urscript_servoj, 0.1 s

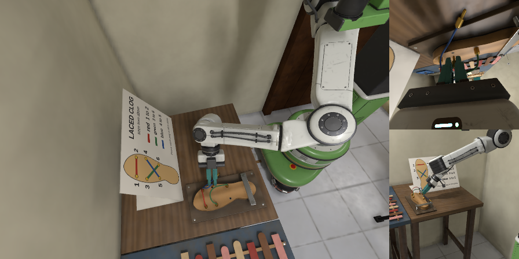R joints -79 65 107 97 -24 -91 -110, 725 316 76, 9 65 -76, -99 15 0, 11. Torso joints 560. Base. Camera 772 520 790, -2 -53 -85, -98 16 -7
servoj([-1.3708, 1.1308, 1.8681, 1.6852, -0.4108, -1.5918, -1.9257])
rq_move(226)
set_torso([0.560])
set_base([0.000, 0.000, 0.0000])

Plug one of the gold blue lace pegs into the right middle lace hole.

servoj([-1.3716, 1.1308, 1.8678, 1.6829, -0.4086, -1.5874, -1.9230])
rq_move(255)
set_base([0.000, 0.000, 0.0003])
